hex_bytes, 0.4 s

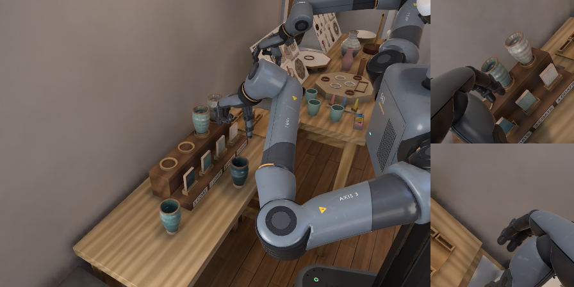R 186 505 1172, 4 99 15, -87 -4 49, 59, tips 17 9 124, 27 85 125, 6 85 125, -13 41 67. L 48 524 788, 0 100 1, 71 1 -70, 86, tips 17 5 124, 28 -97 125, 6 -98 125, -13 -40 66. Camera 723, -1 60 80, 100 2 0

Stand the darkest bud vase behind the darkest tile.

80180180080080080061680080080080080080080080080080080080073B95AAB78067EE7CE1BA800800800800800800800800800800800800
